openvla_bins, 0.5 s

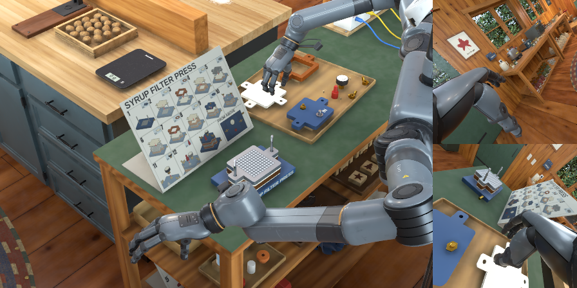R 205 -196 2057, -3 75 66, -72 44 -53, 48, tips 17 14 124, 26 79 125, 6 79 124, -13 41 67. L -123 232 1312, -42 75 51, 89 22 40, 96, tips 17 13 122, 29 -106 123, 6 -107 125, -18 -107 121. Base. Camera 1294, -3 -76 -65

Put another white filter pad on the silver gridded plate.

144 138 161 122 118 105 129 128 128 128 128 128 128 128 128 128 128 128 128 128 128 128 128 128 128 255 128 128 128 128 128 128 128 128 128 128 128 128 128 128 128
